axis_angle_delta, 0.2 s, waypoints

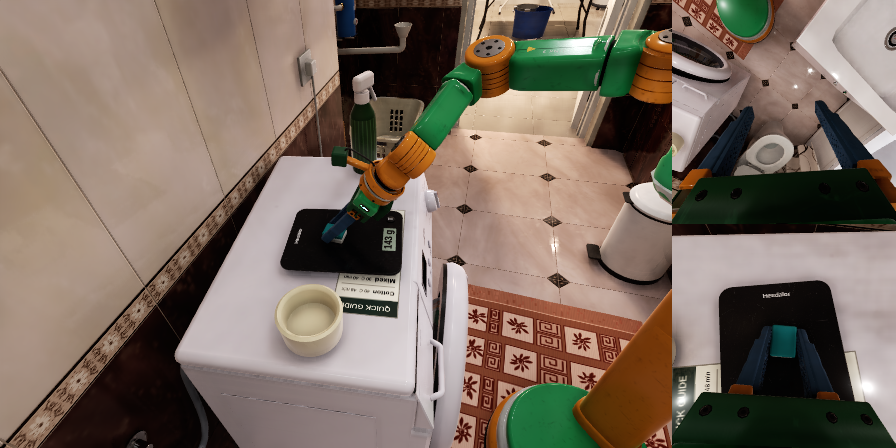R 469 -409 37, 44 -44 -78, -71 -70 0, 31. L 347 252 299, 0 0 -100, 0 100 0, 80. Camera 652 84 513, -27 -70 -66, -90 43 -9

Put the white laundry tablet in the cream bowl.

right position: 0.0 0.0 1.2; rotation: 0.27 -0.95 0.13 0.1; gripper: 0.0
left position: 0.0 0.0 0.0; rotation: -0.07 -0.92 0.38 0.1
